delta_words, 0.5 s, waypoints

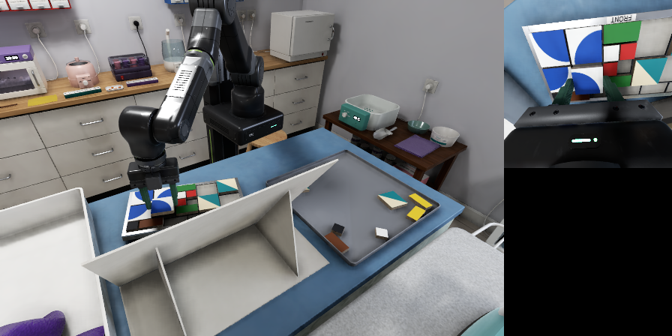R -232 489 525, 0 100 0, 97 0 23, 56. Base. Camera 541, 0 58 81, 100 -1 0

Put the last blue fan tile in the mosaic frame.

R down 9 away 1 close 4 B500500500
